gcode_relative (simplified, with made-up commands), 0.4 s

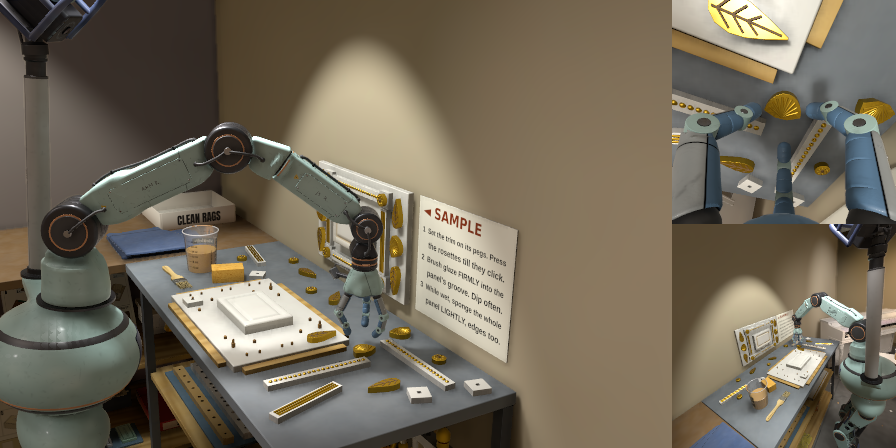R 571 -257 67, -1 0 -100, 99 -16 -1, 57, tips 0 -37 146, 31 18 147, -32 19 146. Base. Camera -226 -1560 755, 47 84 -27, 88 -48 1

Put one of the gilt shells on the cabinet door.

G91 G1 X-0.1 Y-0.2 Z-17.8
